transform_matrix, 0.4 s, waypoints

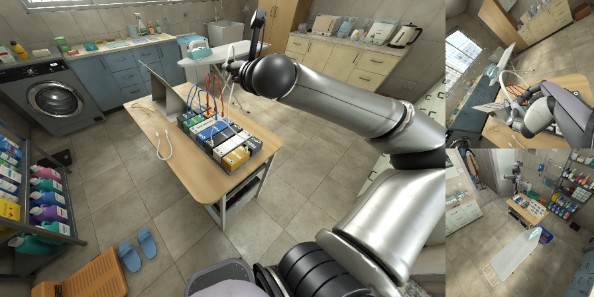R 542 -166 1217, 81 57 -11, 49 -77 -42, 3, tips 15 26 91, 16 46 92, 6 37 53, -8 36 47. Base. Head -18 48. Camera 126 -26 1374, 64 -21 -74, -31 -95 0
matrix: 0.322 0.485 0.813 0.542 -0.290 -0.767 0.573 -0.166 0.901 -0.420 -0.106 1.217; gripper: 0.003; thumb: 0.015 0.026 0.091; index: 0.016 0.046 0.092; middle: 0.006 0.037 0.053; ring: -0.008 0.036 0.047
base: 0.000 0.000 0.000
head: -0.314 0.836

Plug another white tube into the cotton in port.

matrix: 0.321 0.486 0.813 0.542 -0.290 -0.766 0.573 -0.166 0.901 -0.420 -0.105 1.217; gripper: 0.001; thumb: 0.016 0.043 0.082; index: 0.020 0.028 0.077; ring: -0.008 0.037 0.046
head: -0.316 0.836
